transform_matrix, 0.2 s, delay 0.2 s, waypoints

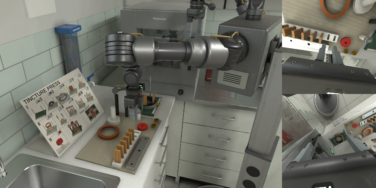R 316 -21 1386, 0 0 -100, 0 100 0, 110. L 410 365 1049, 0 0 -100, 29 -96 0, 22. Base. Camera -175 1094 1650, 53 -71 -46, -80 -60 0
right matrix: -1.000 0.002 -0.001 0.316 0.002 1.000 0.001 -0.021 0.001 0.001 -1.000 1.386; gripper: 0.110
left matrix: 0.958 0.288 -0.004 0.410 0.288 -0.958 -0.002 0.365 -0.005 0.000 -1.000 1.049; gripper: 0.022
base: 0.000 0.000 0.000

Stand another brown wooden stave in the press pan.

right matrix: -1.000 0.002 0.000 0.316 0.002 1.000 0.001 -0.022 0.000 0.001 -1.000 1.386
left matrix: 0.957 0.289 -0.005 0.399 0.289 -0.957 0.001 0.399 -0.005 -0.002 -1.000 1.028
base: 0.000 0.000 0.001
